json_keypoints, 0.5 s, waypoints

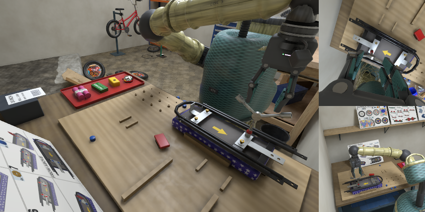R 528 328 206, -1 -1 -100, 25 -97 0, 53. Camera 978 428 415, -55 -62 -56, -77 64 5
{"arm": {"points": [529.6, 328.5, 326.2, 519.2, 363.3, 206.0, 537.5, 292.2, 206.3]}}

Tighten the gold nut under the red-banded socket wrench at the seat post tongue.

{"arm": {"points": [528.9, 329.4, 318.2, 493.5, 342.0, 198.5, 561.4, 314.1, 198.0]}}
